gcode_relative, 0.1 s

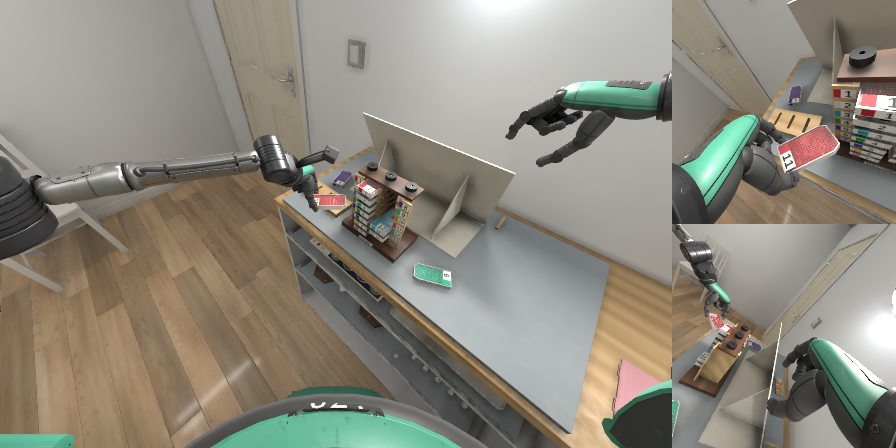R 474 -345 341, 28 22 -94, 72 60 35, 35, tips 15 12 124, 15 81 125, 7 44 74, -10 40 66, -21 39 60. L 558 56 140, 0 -23 -97, -100 -1 0, 27, tips 15 -17 124, 16 -75 125, 6 -45 63, -10 -42 56, -22 -41 51. Base. Head 0 45. Camera 100 0 542, 68 0 -74, 0 -100 0

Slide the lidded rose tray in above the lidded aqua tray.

T1 G91 G1 X0.0 Y0.0 Z0.0 A0.0 B0.0 C0.0 S35.3
T2 G91 G1 X-15.4 Y-4.8 Z1.3 A-0.3 B-0.4 C5.6 S11.9
